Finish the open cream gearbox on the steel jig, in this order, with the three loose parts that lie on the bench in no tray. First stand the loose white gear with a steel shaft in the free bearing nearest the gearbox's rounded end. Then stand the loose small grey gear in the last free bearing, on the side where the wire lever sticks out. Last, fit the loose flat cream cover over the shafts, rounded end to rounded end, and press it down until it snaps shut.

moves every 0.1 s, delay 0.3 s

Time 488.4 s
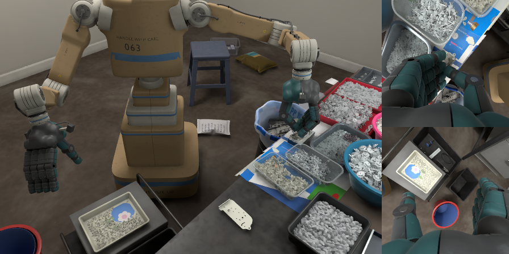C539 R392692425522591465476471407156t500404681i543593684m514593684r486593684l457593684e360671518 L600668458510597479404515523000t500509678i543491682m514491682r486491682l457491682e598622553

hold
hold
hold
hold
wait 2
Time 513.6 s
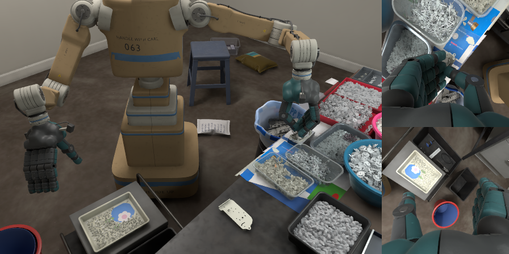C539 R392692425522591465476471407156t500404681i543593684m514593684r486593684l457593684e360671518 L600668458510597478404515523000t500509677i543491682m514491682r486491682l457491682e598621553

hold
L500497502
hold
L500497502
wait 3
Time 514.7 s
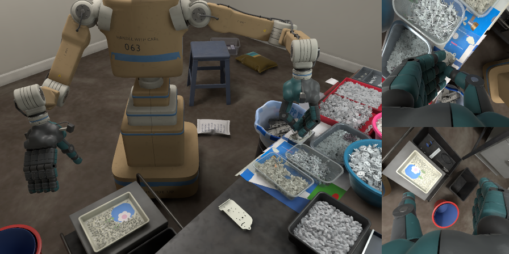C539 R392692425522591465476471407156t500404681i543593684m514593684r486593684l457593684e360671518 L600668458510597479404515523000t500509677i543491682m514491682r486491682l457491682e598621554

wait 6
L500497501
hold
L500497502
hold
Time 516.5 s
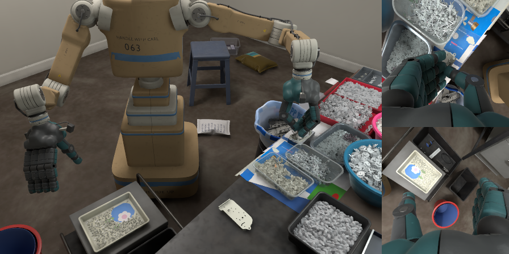C539 R392692425522591465476471407156t500404681i543593684m514593684r486593684l457593684e360671518 L600668458510597478404515523000t500509677i543491682m514491682r486491682l457491682e598621554

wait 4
L499497501
hold
hold
L499497502
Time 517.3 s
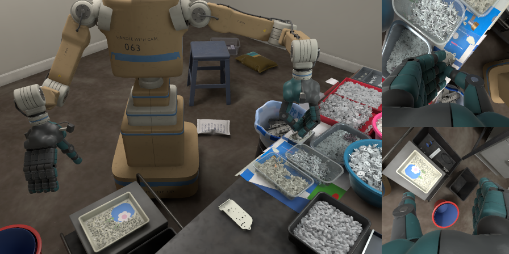C539 R392692425522591465476471407156t500404681i543593684m514593684r486593684l457593684e360671518 L600668458510597478404515523000t500509677i543491682m514491682r486491682l457491682e598621554

hold
L500498502
L500499502
hold
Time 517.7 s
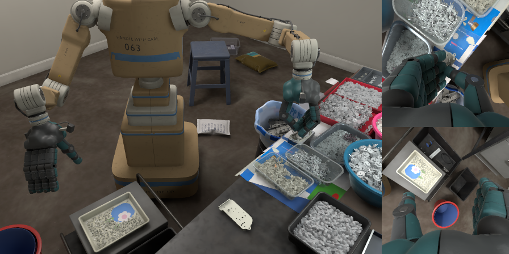C539 R392692425522591465476471407156t500404681i543593684m514593684r486593684l457593684e360671518 L600668458510597479404515523000t500509677i543491682m514491682r486491682l457491682e598621553

L499499502
hold
hold
hold
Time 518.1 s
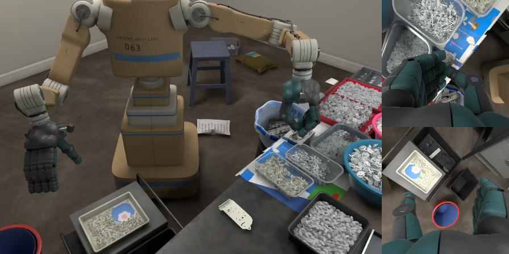C539 R392692425522591465476471407156t500404681i543593684m514593684r486593684l457593684e360671518 L600668458510597478404515523000t500509677i543491682m514491682r486491682l457491682e598621553

hold
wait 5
L500499501
hold
hold
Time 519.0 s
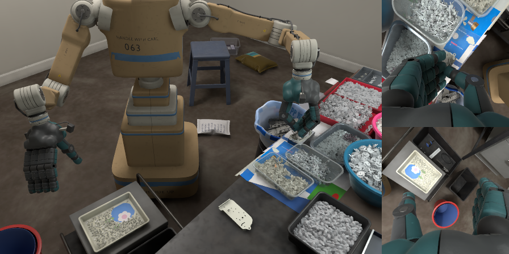C539 R392692425522591465476471407156t500404681i543593684m514593684r486593684l457593684e360671518 L600668458510597478404515523000t500509677i543491682m514491682r486491682l457491682e598621554

hold
hold
hold
hold
hold
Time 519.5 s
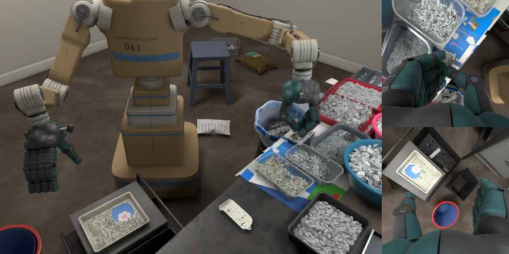C539 R392692425522591465476471407156t500404681i543593684m514593684r486593684l457593684e360671518 L600668458510597478404515523000t500509677i543491682m514491682r486491682l457491682e598622553

L499498502
L499497502
L500497502
L500497502
hold
L499498502
L499499502
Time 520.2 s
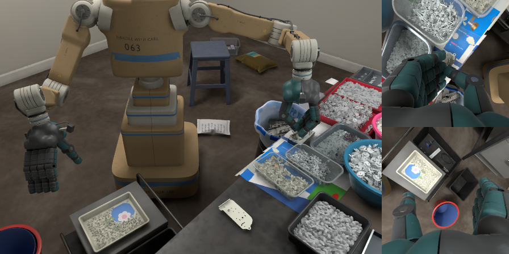C539 R392692425522591465476471407156t500404681i543593684m514593684r486593684l457593684e360671518 L600668458510597479404515523000t500509677i543491682m514491682r486491682l457491682e598621553

hold
L500499502
hold
hold
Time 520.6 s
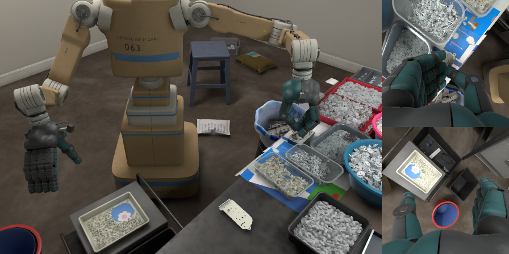C539 R392692425522591465476471407156t500404681i543593684m514593684r486593684l457593684e360671518 L600668458510597478404515523000t500509677i543491682m514491682r486491682l457491682e598621554

hold
hold
hold
hold
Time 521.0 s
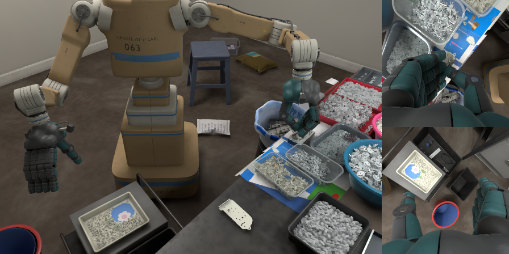C539 R392692425522591465476471407156t500404681i543593684m514593684r486593684l457593684e360671518 L600668458510597478404515523000t500509677i543491682m514491682r486491682l457491682e598621554

hold
hold
L499497502
hold
hold
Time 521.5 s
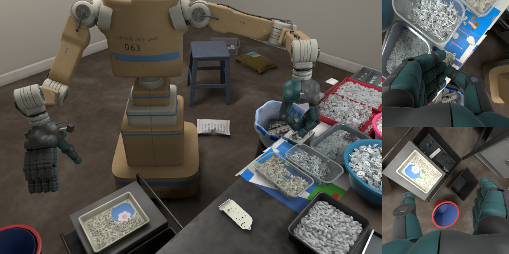C539 R392692425522591465476471407156t500404681i543593684m514593684r486593684l457593684e360671518 L600668458510597478404515523000t500509677i543491682m514491682r486491682l457491682e598621554

L499497502
hold
L500498502
L500499501
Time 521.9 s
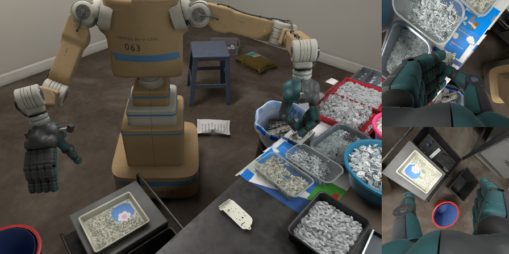C539 R392692425522591465476471407156t500404681i543593684m514593684r486593684l457593684e360671518 L600668458510597479404515523000t500509677i543491682m514491682r486491682l457491682e598621554

L499500501
L499499502
hold
hold
